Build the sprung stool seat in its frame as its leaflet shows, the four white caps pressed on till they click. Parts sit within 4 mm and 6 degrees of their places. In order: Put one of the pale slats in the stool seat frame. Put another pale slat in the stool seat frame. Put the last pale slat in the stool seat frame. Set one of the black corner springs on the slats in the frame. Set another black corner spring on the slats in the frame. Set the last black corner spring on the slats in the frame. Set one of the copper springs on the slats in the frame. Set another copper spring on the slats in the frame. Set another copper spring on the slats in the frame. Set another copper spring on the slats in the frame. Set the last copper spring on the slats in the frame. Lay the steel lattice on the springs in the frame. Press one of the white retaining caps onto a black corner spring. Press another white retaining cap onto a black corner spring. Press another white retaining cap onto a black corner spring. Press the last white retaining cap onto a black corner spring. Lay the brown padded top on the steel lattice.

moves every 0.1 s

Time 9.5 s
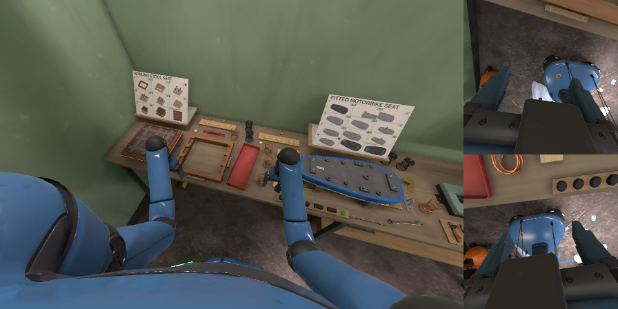C553 R548683339500600500598500480094e551647262 L423683353500600500598500481094e440648279 E511553

hold
B501501500
B503502500
B506504499
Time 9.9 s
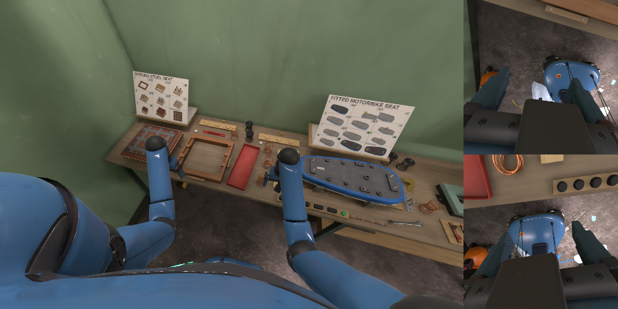C553 R548683339500600500598500480094e551647262 L423683354500600500598500481094e440648279 E511553

B509506499
B513508499
B516510499
B518511499
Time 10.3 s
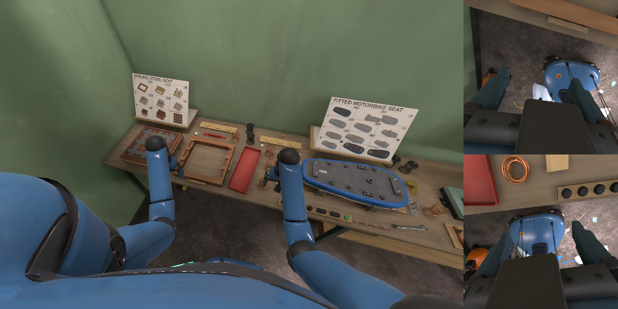C553 R548683339500600500598500480094e551647261 L423683353500600500598500481094e440648278 E511553

B520513498
B523515498
B525517498
B528517498
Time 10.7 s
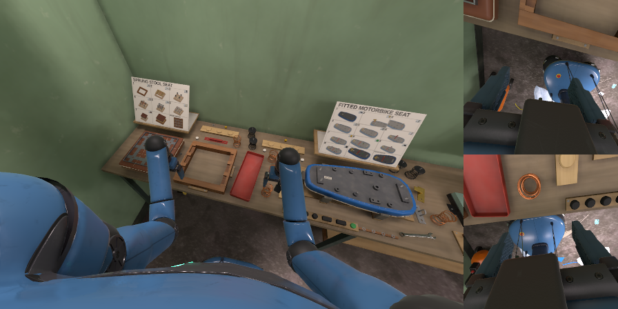C553 R548683339500600500598500480094e551647261 L423683354500600500598500481094e440648278 E511553

B530519497
B531520497
B533521497
B535522497
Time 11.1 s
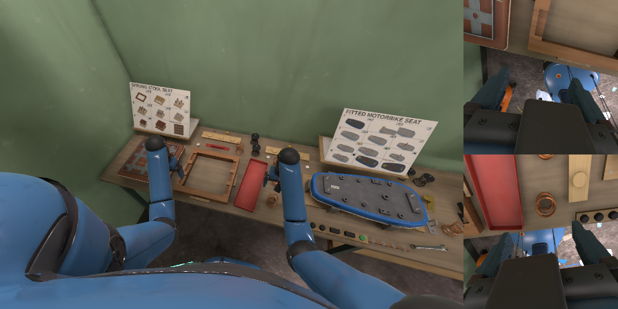C553 R548683339500600500598500480094e551647260 L423683353500600500598500481094e440648277 E511553

B535523497
B535523497
B537523497
B537523497
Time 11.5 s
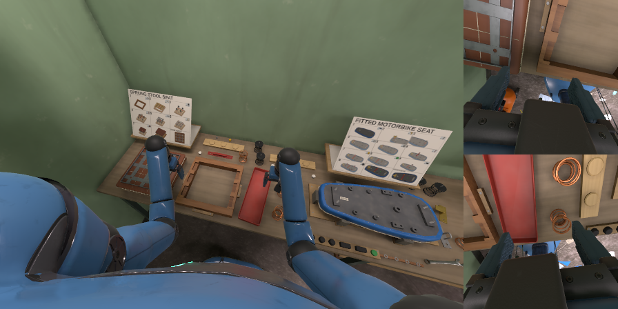C553 R548683339500600500598500480094e552647260 L423683354500600500598500481094e441648277 E511553

B537524497
B537524497
B536523496
B535522497
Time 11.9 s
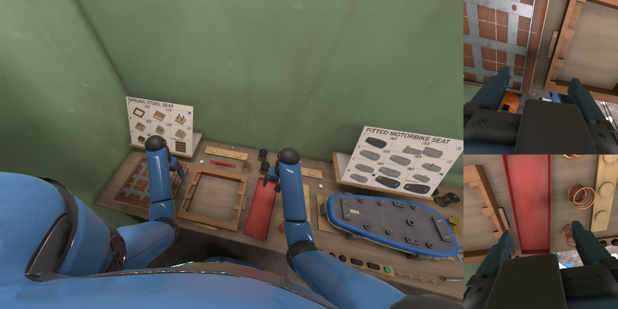C553 R548683338500600500598500480094e552647259 L423683353500600500598500481094e441648276 E511553

B534522497
B533521497
B531520497
B530519498
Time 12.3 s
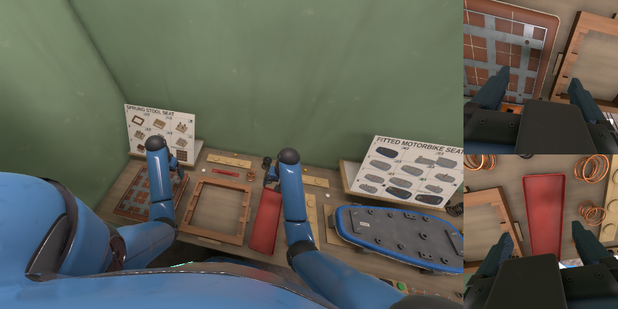C553 R548683339500600500598500480094e551647260 L423683353500600500598500481094e440648277 E511553

B528518498
B526517498
B524515498
B521513498
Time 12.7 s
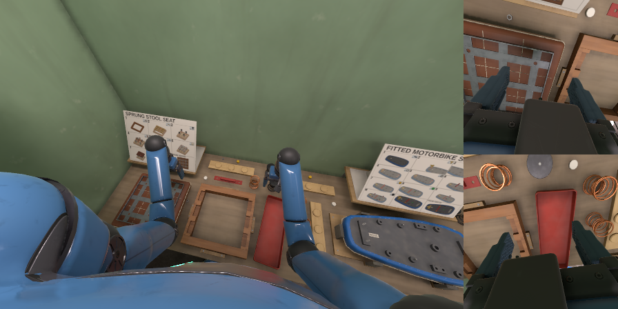C553 R548683338500600500598500480094e551647260 L423683353500600500598500481094e440648277 E511553

B518512498
B515510498
B513508499
B510506499
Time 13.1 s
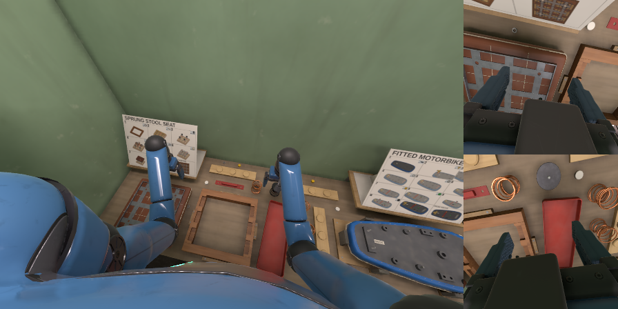C553 R548683339500600500598500480094e551647261 L423683353500600500598500481094e440648278 E511553

B507504499
B503502500
hold
hold
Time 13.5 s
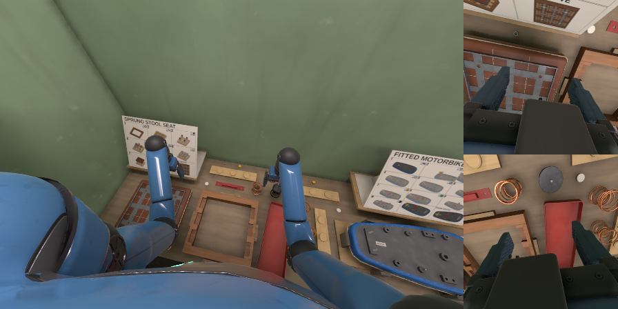C553 R548683338500600500598500480094e551647262 L423683353500600500598500481094e440648279 E511553

hold
hold
hold
E499501
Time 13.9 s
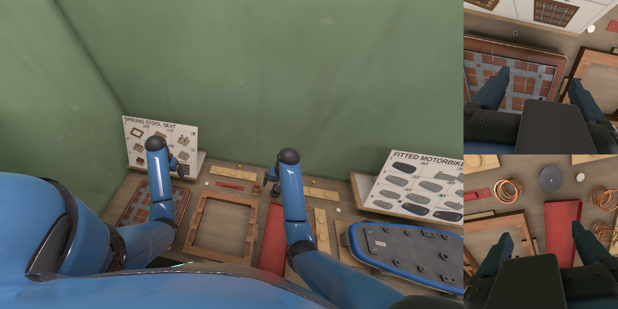C553 R548683339500600500598500481094e551647262 L423683353500600500598500481094e440648279 E511553

R500500500 L500500500 E486506
E467514
E453520
E459518
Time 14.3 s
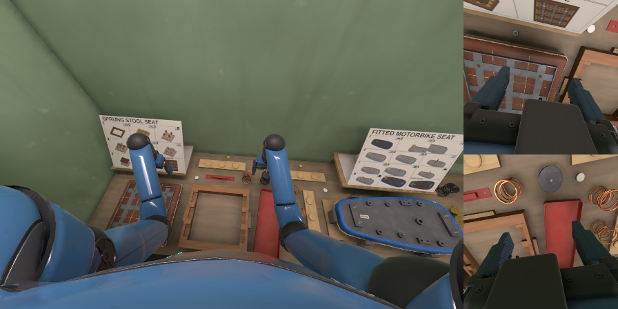C556 R532682346500600500600500494094e545645270 L406682343500600500600500494094e433647272 E503556

hold
hold
hold
hold
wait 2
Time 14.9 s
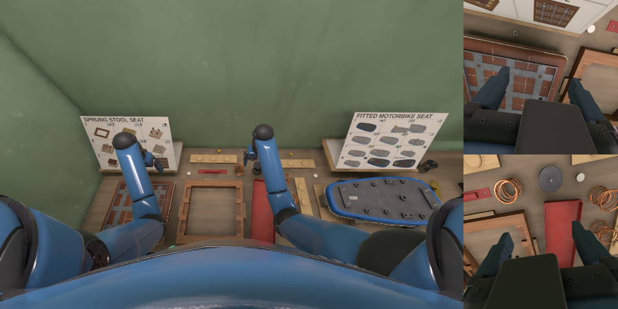C558 R525681348500600500600500500094e543645273 L400681338500600500600500500094e431646268 E500558

R502500499
R511505495
R522511489
R532515484
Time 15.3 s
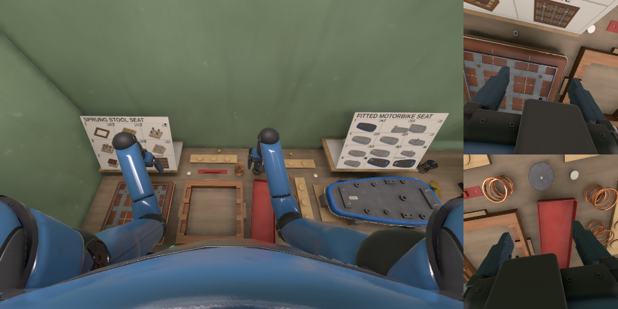C558 R532684345500600500600500500094e545646270 L400681338500600500600500500094e431646268 E500558

R539516481
R542516479
R542516479
R543515480
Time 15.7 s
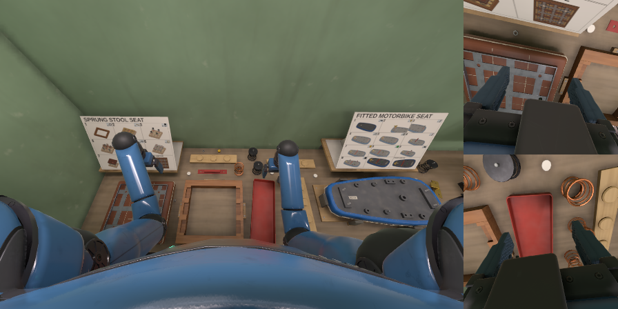C558 R551692336499600500600501500094e550649259 L400681338500600500600500500094e431646268 E500558

R543513479500500499475
R543512479
R543513479
R543513480
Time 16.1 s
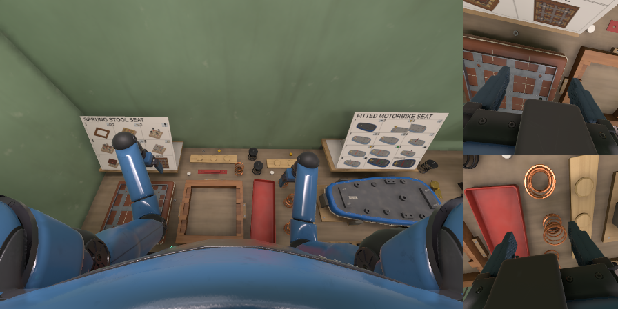C558 R570698327500600500600500500076e552650250 L400681338500600500600500500094e431646268 E500558

R543514479
R542515480
R541518480
R537525482
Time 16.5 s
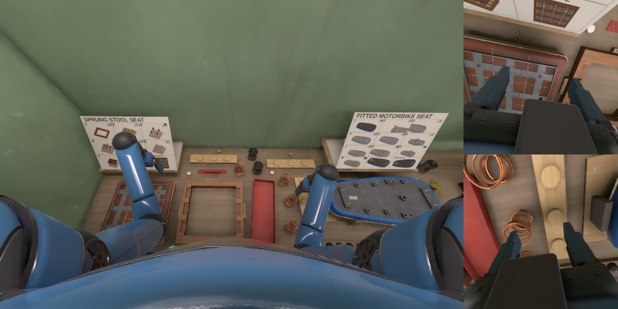C558 R589705318500600500600500500069e552650247 L400681338500600500600500500094e431646268 E500558

R531530485
R520529491
R510525497
R503515500
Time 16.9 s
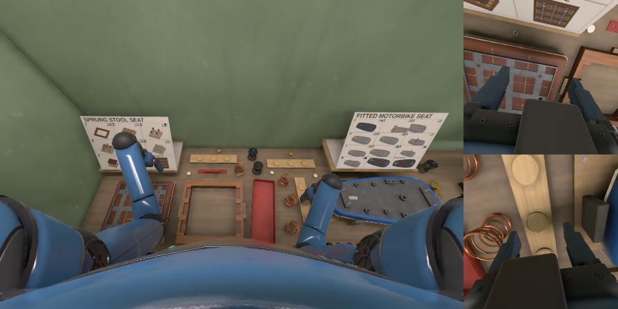C558 R596717314500600500600500500069e553650247 L400681338500600500600500500094e431646268 E500558

R500504500
R500500500500500500500
hold
R500501500
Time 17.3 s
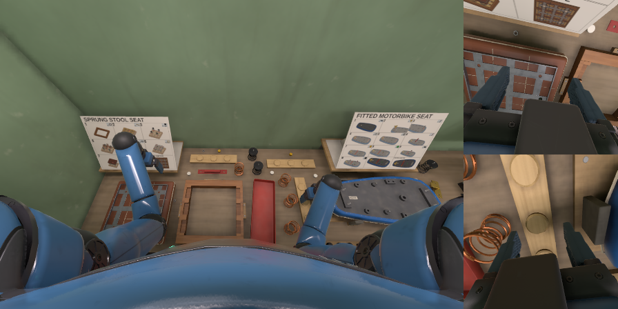C558 R596718314500600500600500500069e554650247 L400681338500600500600500500094e431646268 E500558

R497507501
R495515502
R496518502
R498518501
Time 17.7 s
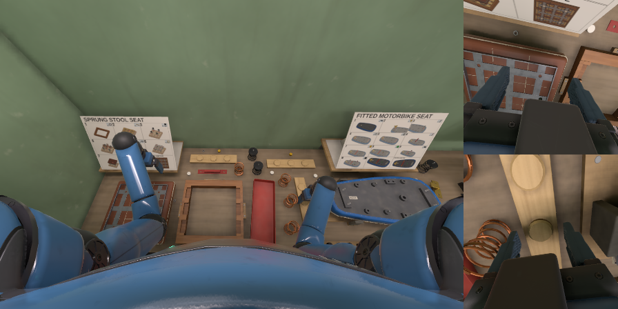C558 R595724315500600500600500500069e554650248 L400681338500600500600500500094e431646268 E500558

R499517500
R500514500
R500508500
hold
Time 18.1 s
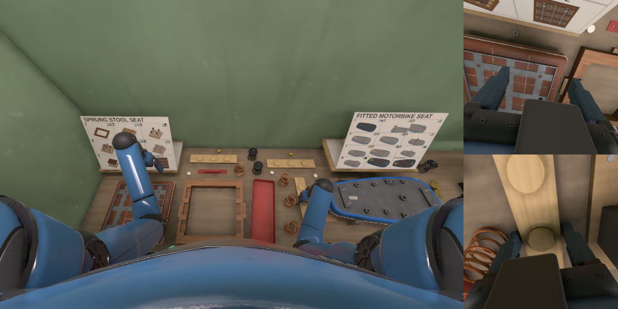C558 R595730315500600500600500500069e554650249 L400681338500600500600500500094e431646268 E500558

hold
R500499500500500500460
R500500500500500500460
R500500500500500500460
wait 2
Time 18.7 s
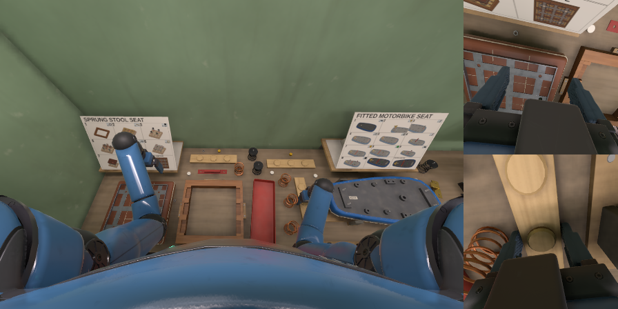C558 R595730315500600500600500500058e554650249 L400681338500600500600500500094e431646268 E500558

R500499500500500500460
R500499500500500500490
R500499500500500500490
R500499500500500500490
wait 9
R500483499
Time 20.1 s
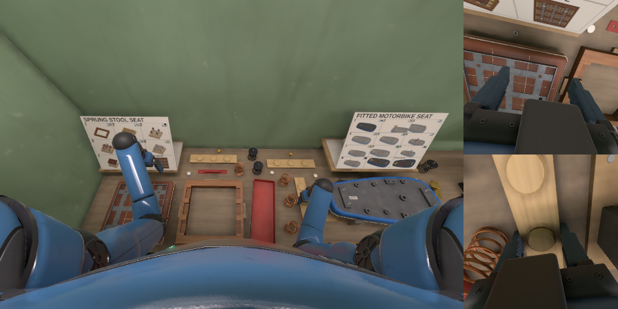C558 R594729315500600500600500500058e554650249 L400681338500600500600500500094e431646268 E500558

R499465500500499500500
R496454500501495500500
R491449500502490500500
R481451502502486500500
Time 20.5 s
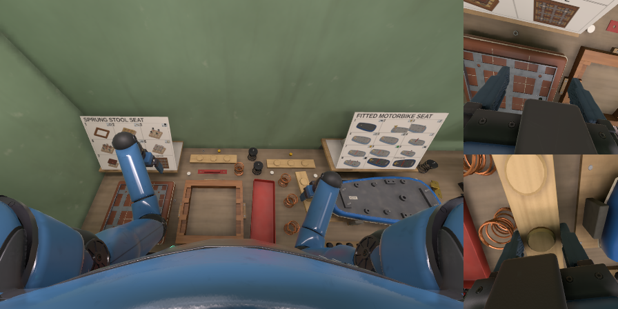C558 R592708315500600502599500511058e552650245 L400681338500600500600500500094e431646268 E500558

R471456503502483500500
R460467505502482499500
R451479505502482500500
R447490505502482500500
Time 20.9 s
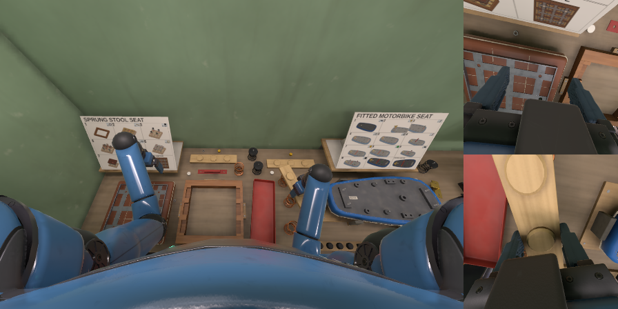C558 R573695317500600506593497537058e549651239 L400681338500600500600500500094e431646268 E500558

R446497505502482500500
R445501505502482499500
R445505505502482499500
R445507505501482500500
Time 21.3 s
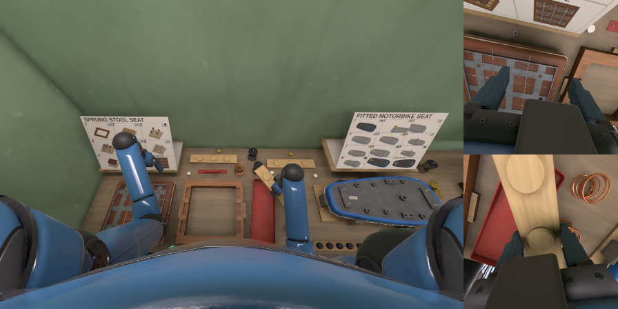C558 R549696319501600508579494561058e550650236 L400681338500600500600500500094e431646268 E500558

R445508505500482500500
R445508506500482499500
R445508505500482499500
R445507504499482500500
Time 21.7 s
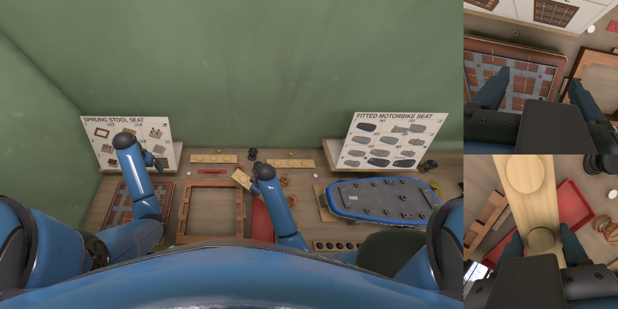C558 R525700321501600508560493580058e551651241 L400681338500600500600500500094e431646268 E500558

R445507504499482500500
R444506505498482500500
R444506505498482500500
R444505504498482499500
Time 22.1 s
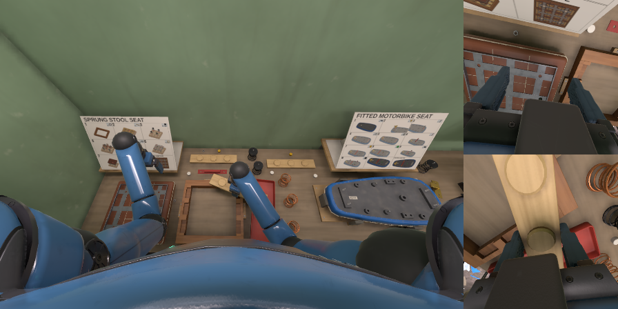C558 R501703324500600505535495593058e545650252 L400681338500600500600500500094e431646268 E500558

R444504504498482499500
R445504504497482500500
R447505504497482501500
R457508503498485501500
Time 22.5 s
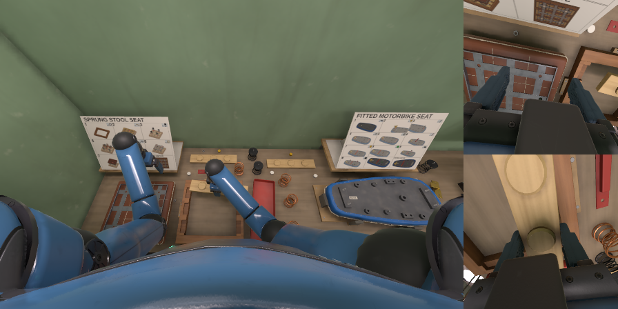C558 R477705325500600501509499600058e532646264 L400681338500600500600500500094e431646268 E500558

R469511502498489500500
R484508501499494500500
hold
R500499499
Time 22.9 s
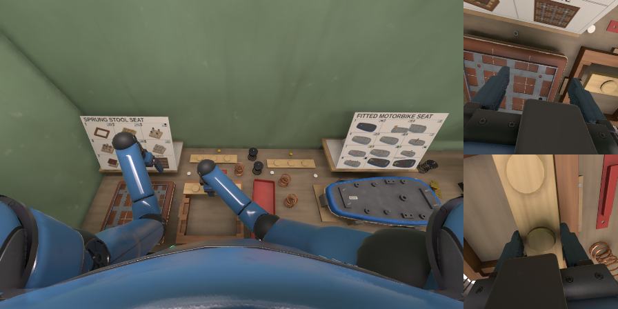C558 R471708326500600500502500600058e526643268 L400681338500600500600500500094e431646268 E500558

hold
R500501500
R499509500
R499517499500499500500
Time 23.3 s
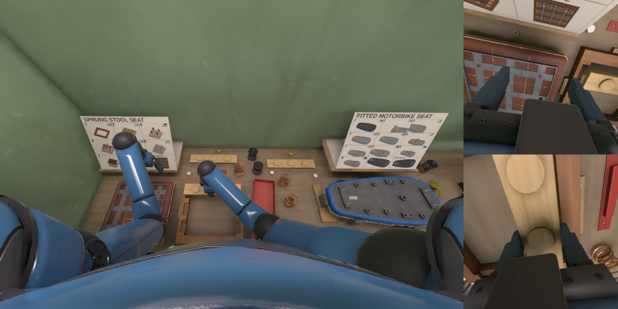C558 R471711326500600500501500600058e526643268 L400681338500600500600500500094e431646268 E500558

R499518499
R499514499
R500510499
R501508499
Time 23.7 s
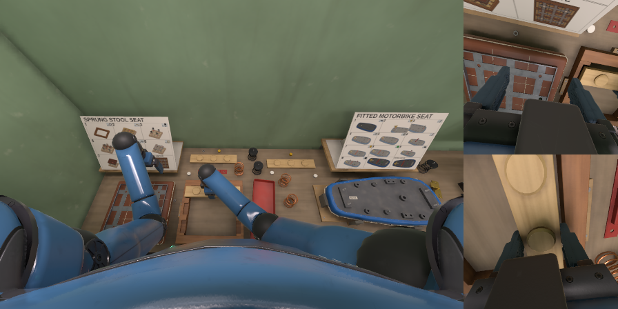C558 R471718325500600500501500600058e525643269 L400681338500600500600500500094e431646268 E500558

R500507500
R500508500
R500508500
R500508500
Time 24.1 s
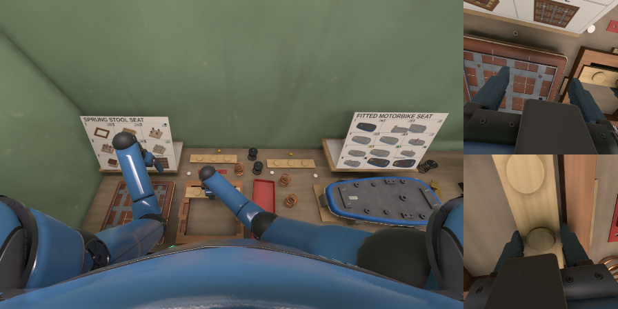C558 R471722325500600500501500600058e524643269 L400681338500600500600500500094e431646268 E500558

hold
R500500500
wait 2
R500500499500500500510
R500500499500500500505
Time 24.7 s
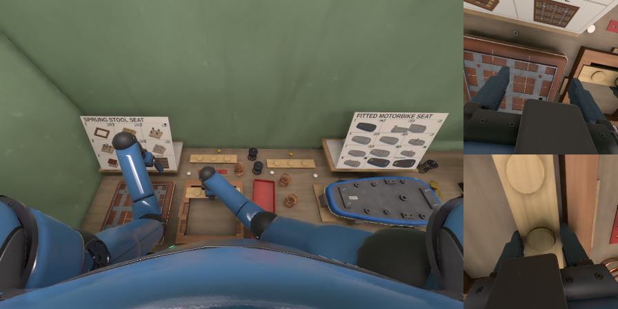C558 R471723325500600500501500600058e524642270 L400681338500600500600500500094e431646268 E500558

hold
hold
hold
hold
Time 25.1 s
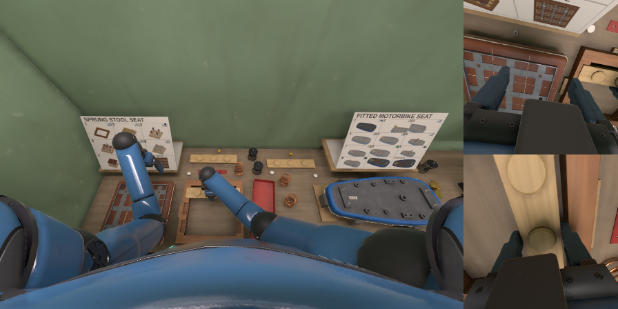C558 R471723325500600500501500600062e524642270 L400681338500600500600500500094e431646268 E500558

R501491501 L503499501503500500500
R501477501 L508499502508500500500
R512471502500500501500 L511500502511500500500
R531474504500500503500 L512499502511500500500
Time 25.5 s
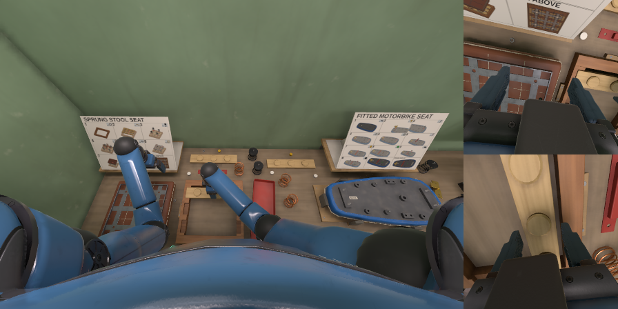C558 R475713326499600500501500600063e527644267 L404681339500599512600500500094e434648263 E500558

R545481506500500503500 L510499502508500500500
R551489507500500503500 L505499501504500500500
R553495508500499503500
R553496509500499503500
